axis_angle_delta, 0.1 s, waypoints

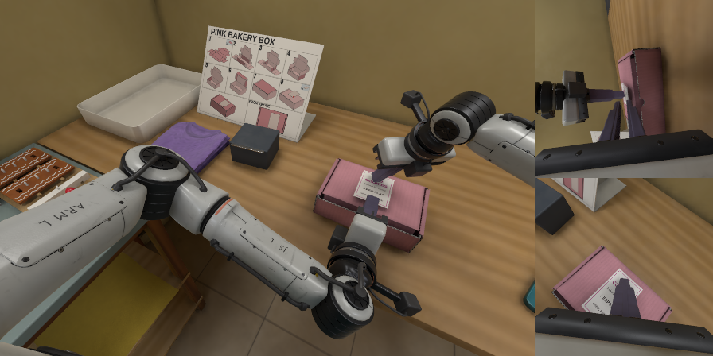R 623 -146 939, 40 14 -90, 33 -94 0, 0. L 506 -117 959, 92 -26 -28, -27 7 -96, 14. Base. Head 13 46. Camera 146 19 1375, 67 16 -72, 23 -97 0

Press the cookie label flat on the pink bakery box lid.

right position: 0.0 0.0 -0.4; rotation: -0.24 0.97 0.09 0.5; gripper: 0.0
left position: 0.3 0.5 0.2; rotation: -0.54 -0.83 0.12 0.8
base: 0.0 0.0 0.0
head: 0.8 0.0
